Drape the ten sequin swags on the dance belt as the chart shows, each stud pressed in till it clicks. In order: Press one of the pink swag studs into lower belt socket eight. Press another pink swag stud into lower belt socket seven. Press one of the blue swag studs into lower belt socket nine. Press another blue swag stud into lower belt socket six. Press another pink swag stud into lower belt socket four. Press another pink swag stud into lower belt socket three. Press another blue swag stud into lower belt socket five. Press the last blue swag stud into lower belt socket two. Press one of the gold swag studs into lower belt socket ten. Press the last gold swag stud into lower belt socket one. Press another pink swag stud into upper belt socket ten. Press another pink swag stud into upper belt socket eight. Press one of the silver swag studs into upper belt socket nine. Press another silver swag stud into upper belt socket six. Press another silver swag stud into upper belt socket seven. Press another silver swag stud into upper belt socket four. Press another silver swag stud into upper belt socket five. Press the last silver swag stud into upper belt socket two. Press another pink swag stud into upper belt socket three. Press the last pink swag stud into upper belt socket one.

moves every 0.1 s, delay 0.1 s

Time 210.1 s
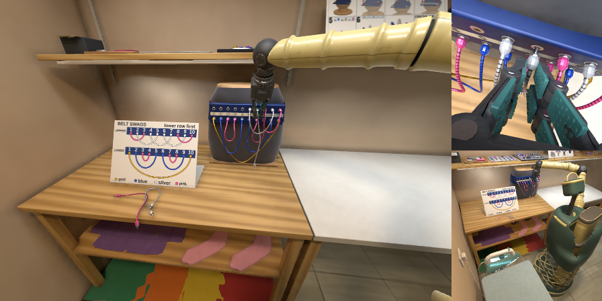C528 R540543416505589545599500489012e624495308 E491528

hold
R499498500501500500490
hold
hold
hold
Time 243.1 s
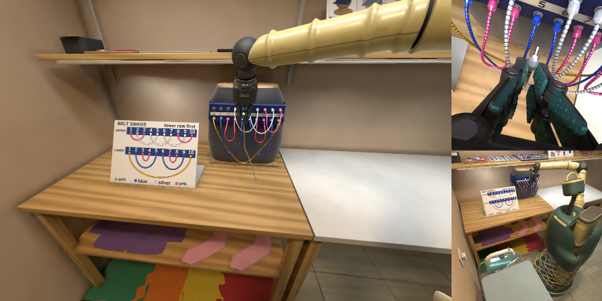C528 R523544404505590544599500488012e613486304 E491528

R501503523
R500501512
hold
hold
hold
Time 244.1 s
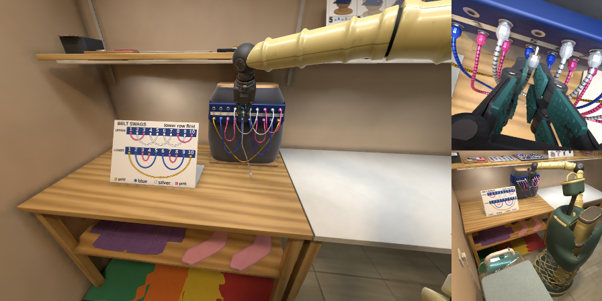C528 R524546415505589545599500488012e610488309 E491528

hold
R499500500
hold
hold
R499499500500500500507
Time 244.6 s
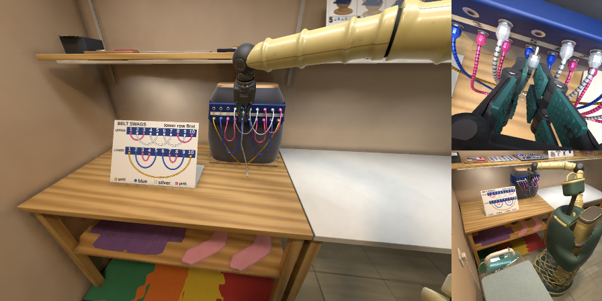C528 R524546415505589545599500488012e610488309 E491528

R498497503
R497496507501501500500
R497497508
R499498506
R500499503
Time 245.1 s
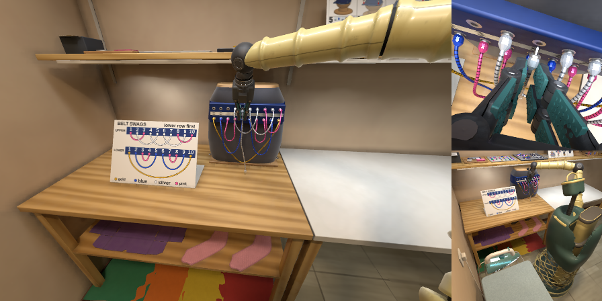C528 R523545417505589545599500487012e608488310 E491528

hold
hold
hold
hold
R500499501
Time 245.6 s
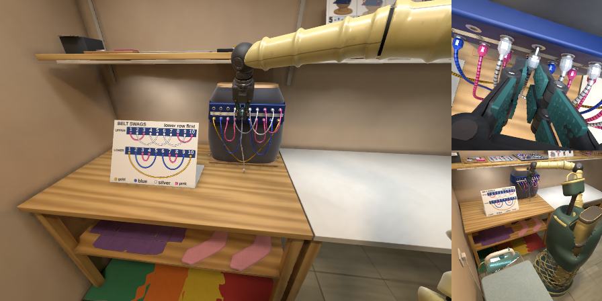C528 R523545418505589545599500487012e608488311 E491528

R500498501
R500496501
R500494501
R500492500
R500493500
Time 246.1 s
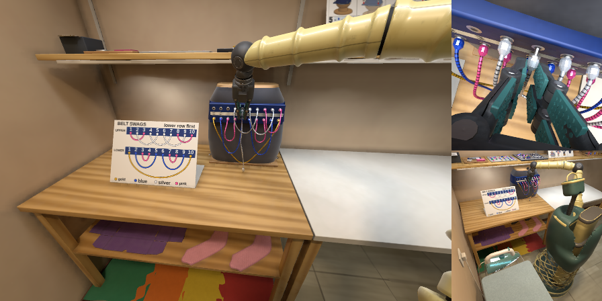C528 R523544418505589545599500487012e608488311 E491528

R499496501
R499498501
hold
R500499500500500499490
hold
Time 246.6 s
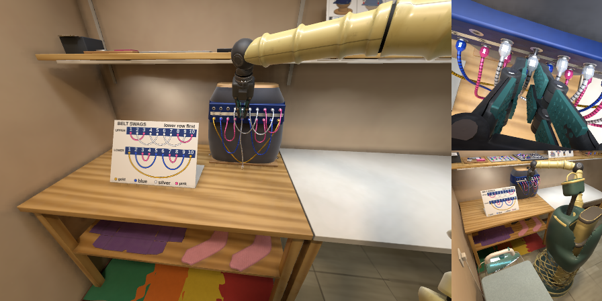C528 R523542418505589545599500487012e607487310 E491528

hold
hold
hold
hold
hold
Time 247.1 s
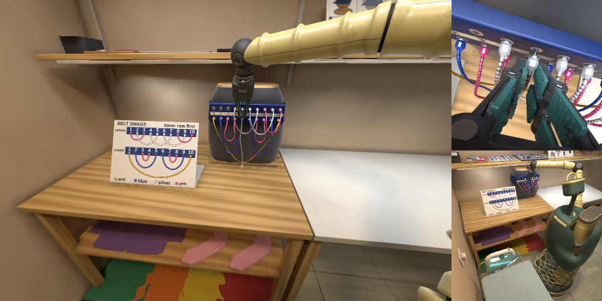C528 R523542418506589545599500487012e607487310 E491528

hold
R500499502501499500500
R500500503e504504504
R500500505e503504504
R500500506e500502503
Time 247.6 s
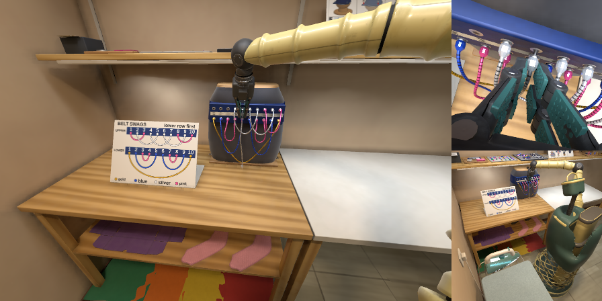C528 R523542418506589545599500488012e608488311 E491528

R500500506500499500500e499502502
R500500507
R500501506
R500501503501500500500
hold
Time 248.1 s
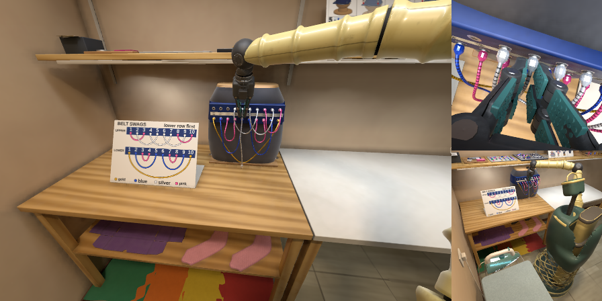C528 R523542420505589545599500489012e607488312 E491528

hold
R500500502500500500510
R499500500
hold
hold
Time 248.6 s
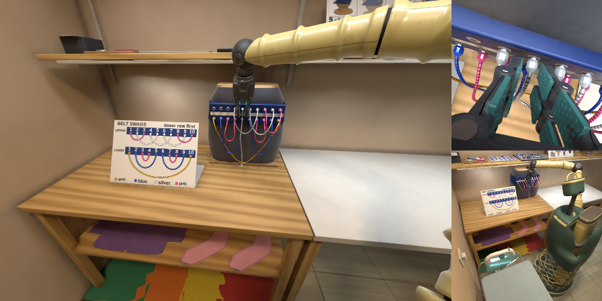C528 R523542420505589545599500489022e607488312 E491528

hold
hold
R500500500
hold
hold
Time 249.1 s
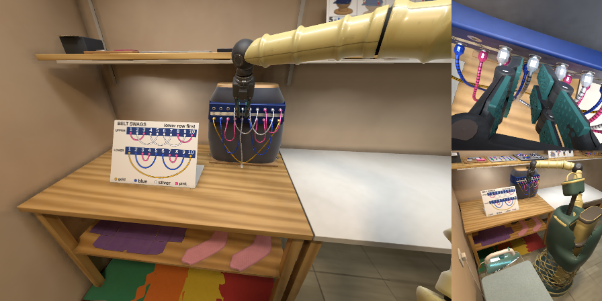C528 R523542420505589545599500489022e607488312 E491528

R499493494501500500500
R498486487501498499508
R498482477501489494500
R497486470501479488500e514496486
R498498470501471484500e517502490
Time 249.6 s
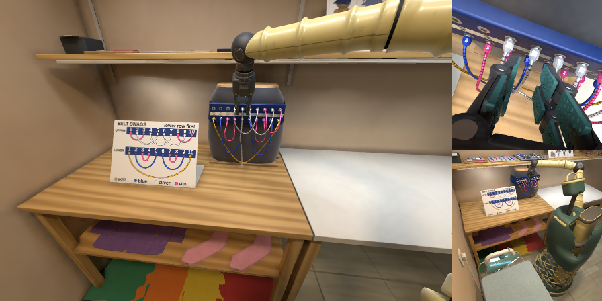C528 R523538414505588547600496496030e609486308 E491528

R498509474500465480500e516505494
R498514476499463478500e515507496
R497514476499463478500e514507497
R498513475499463478500e514507497
R499514476500464478500e513506497
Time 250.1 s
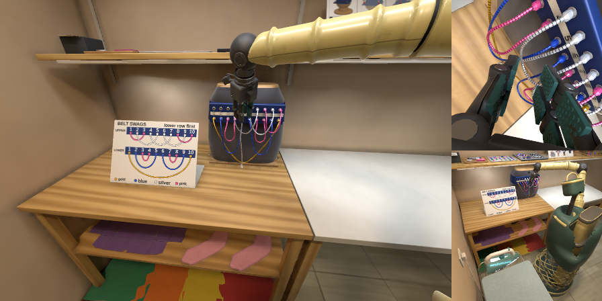C528 R521541400506586551574462555030e618488304 E491528

R498517478500464477500e511506498
R498519481500464477500e509507500
R499523484501465476500e508507501
R500527487503466475500e507507502
R500532491504466474500e505506504
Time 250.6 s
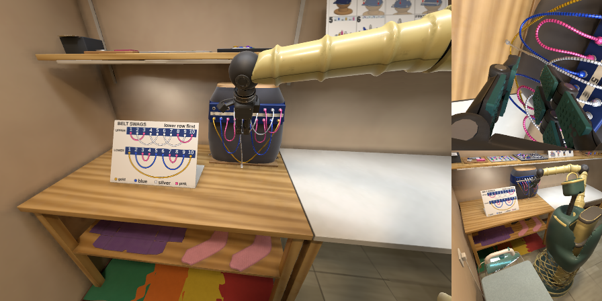C528 R521551388507582557501443582030e624492303 E491528

R500536495505467473500e502506506
R501542499506468472500e498506509
R501546503507470471500e494505513
R502549506508471470500e488503516
R502551509508473469500e482503519
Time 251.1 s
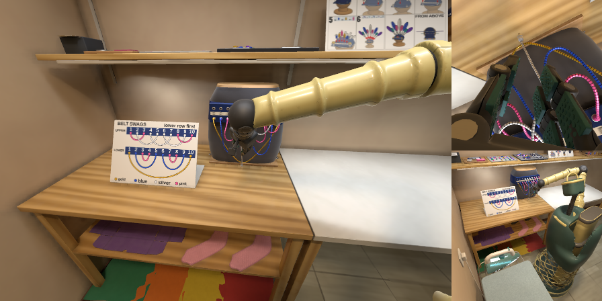C528 R521573386509571570428456553030e623495307 E491528

R502548512508477472500e478503522
R502543517507481475500e477504523
R503533524506487483500
R504523529504494491500
R504515526502497495500
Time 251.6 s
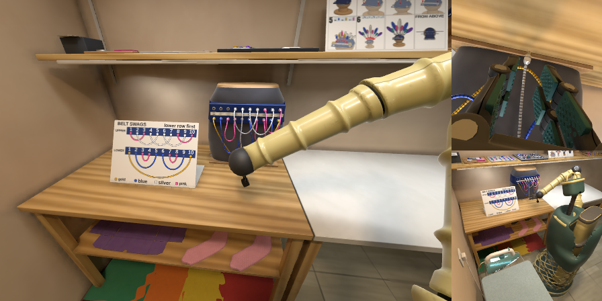C528 R522597395509556582401496514030e613498319 E491528

R502509519502499498500e497509510
R501503510
R501501504
R500499501500500500500
hold
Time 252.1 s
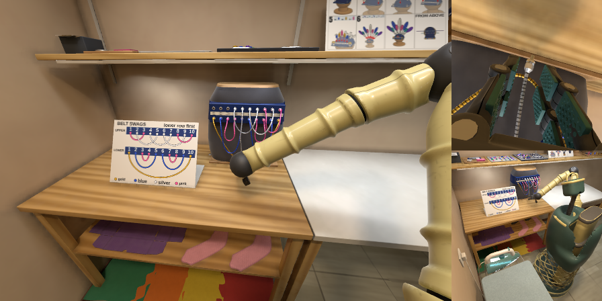C528 R524602403510554584401500512030e610501324 E491528

hold
R501501503503500502500
R501501507506500504500
R502502510506500505500
R502502512506500504500
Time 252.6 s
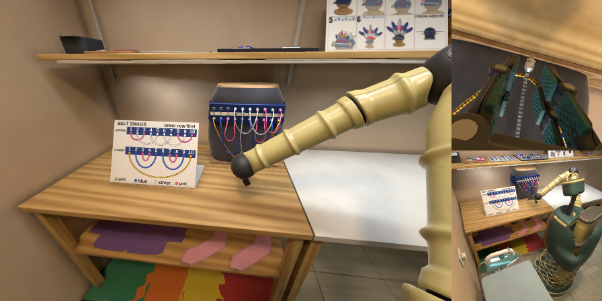C528 R524602405508550586401497511030e612503325 E491528

R501501511
R500500509
hold
hold
hold
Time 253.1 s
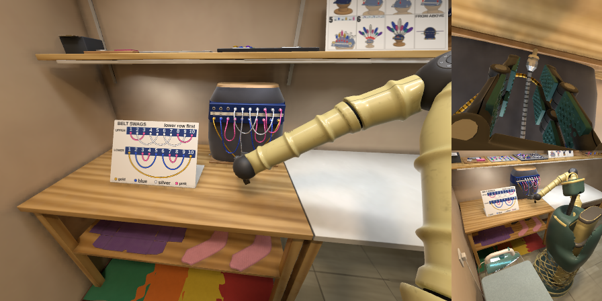C528 R525603410507546589401493511030e613506327 E491528

hold
R500499500500501500470
hold
R499500500
hold
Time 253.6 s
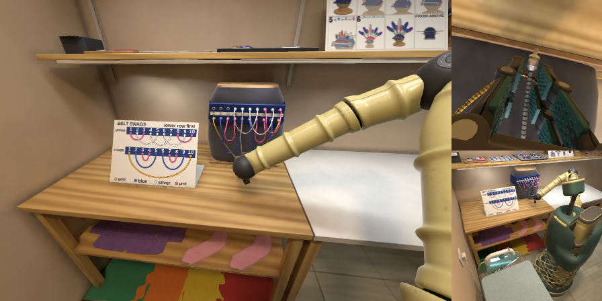C528 R525603410507546588401493512012e612506327 E491528

hold
hold
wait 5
R499496493e505500498
R497491483500500502500
R493480471497504508500
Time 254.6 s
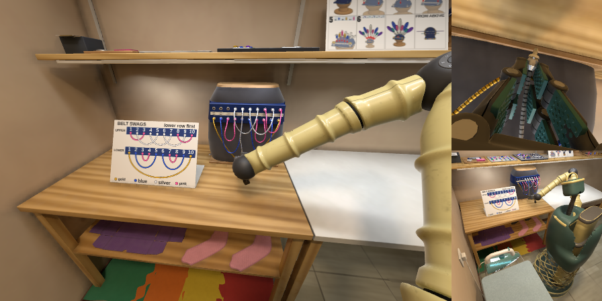C528 R524602408507546588401492512012e613506326 E491528

R489471464494509515500
R484466466490515523500e512490483
R481465474488520529500e512496488
R481466481487523532500
R481466485487526532500
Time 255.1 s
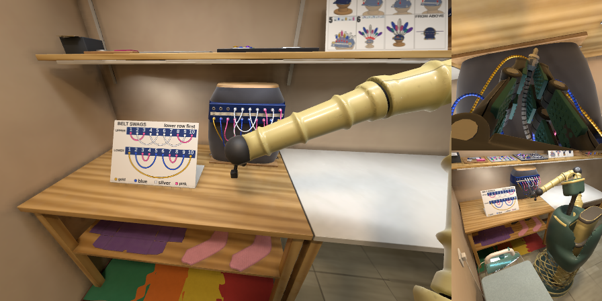C528 R517585392507561579418459539012e618501318 E491528

R482468489489528530500e498496498
R483470494490529529500e496497501
R485473500492531528500e494497502
R487474503494532527500e492496502
R488476507496533526500e491496502
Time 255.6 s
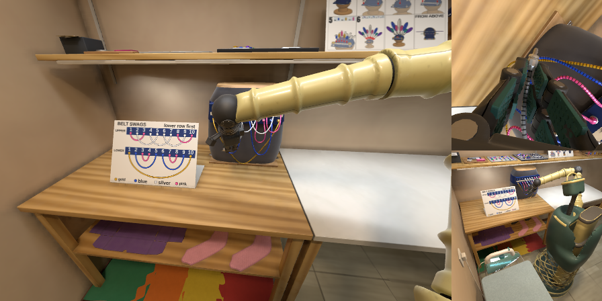C528 R508569388506578562482439578012e617499317 E491528

R489477510497533525500e489495502
R490479513498534525500e488494503
R491479515499534524500e488494503
R491480516499534523500e487494502
R491480516499535523500e485494502
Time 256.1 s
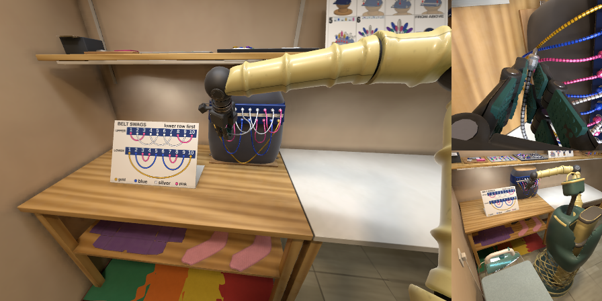C528 R503557395505583555559453566012e611496318 E491528

R492480516499535522500e485493502
R492480516500535522500e484493502
R492481517500535521500e483493502
R492482519499533519500e482494502
R495486524500524514500e484498505
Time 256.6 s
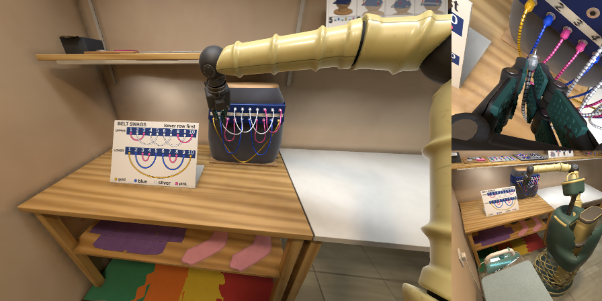C528 R498546404505587550599488511012e603492320 E491528

R498491527500515509500e488502508
R501496525500507505500e492503509
R502499520501502501500e495504507
R501500510
hold
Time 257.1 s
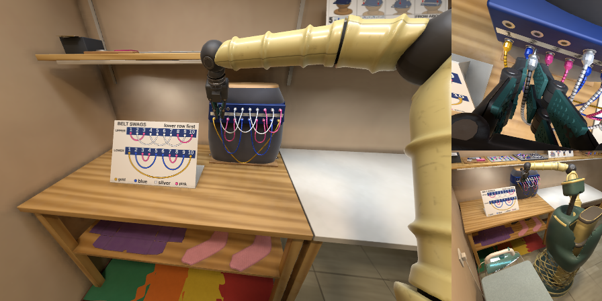C528 R498543417505587548600500490012e596493323 E491528

hold
hold
hold
R498498503500501500500
R496496506500502500500
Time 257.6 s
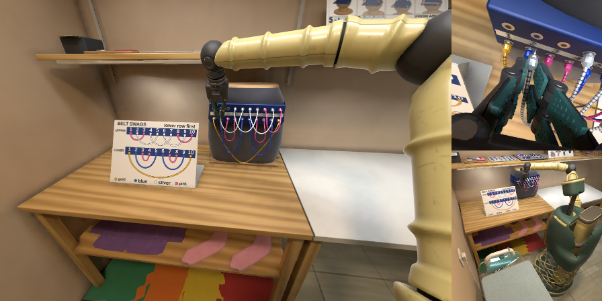C528 R498543417505587549600500490012e596493324 E491528

R497497507500502500500
R499499506
hold
hold
hold
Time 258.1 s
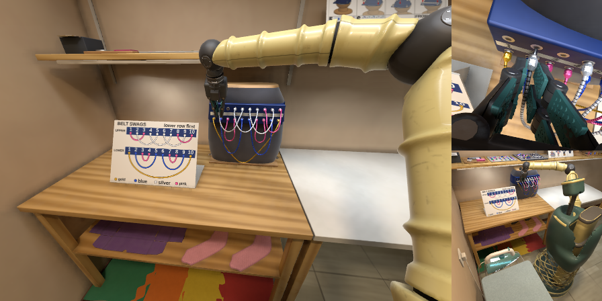C528 R497542420506587549599500488012e593493325 E491528

R500499502
R500500504
R500500504
R500501504500500500500
R500501505
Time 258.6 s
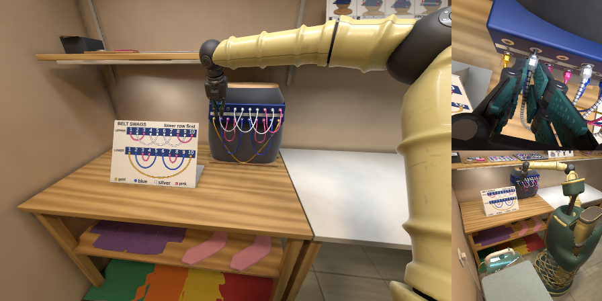C528 R498542421506587548599500488012e593493325 E491528

R500501506
R500501507
R501501507
R500502506
hold
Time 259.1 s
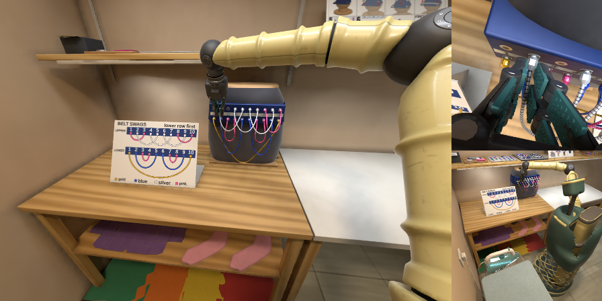C528 R498542423506587548599500488012e592493326 E491528

hold
R500500502500500500510
R500499500
hold
hold
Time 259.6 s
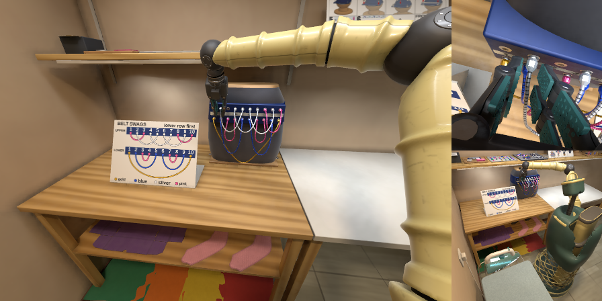C528 R498542423506587548599500488022e592493325 E491528

hold
hold
hold
hold
E501501
E515516
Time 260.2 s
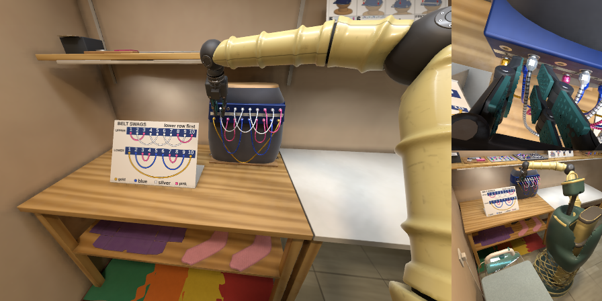C528 R498542423506587548599500488022e592493325 E491528

E540542
E566569
E576580
E565568
hold
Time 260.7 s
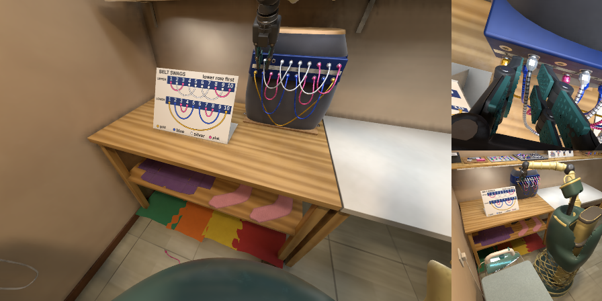C544 R551534419518587545592500462022e616486301 E506544

hold
hold
hold
hold
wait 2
R497493495e501499498
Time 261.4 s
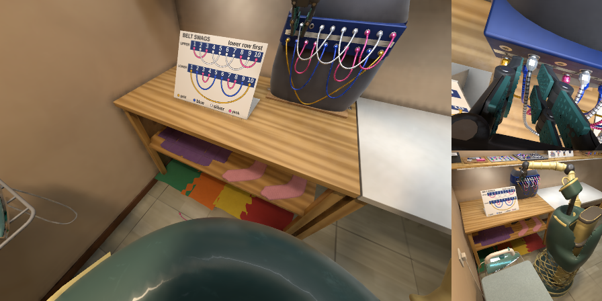C550 R569532415523587543588500453022e622484291 E512550

R493486488499500500518e500495494
R484484474497498500500e498491489
R474489462494496499500e498489487
R467503455491495499500e498492491
R463516453488493500500e497495496
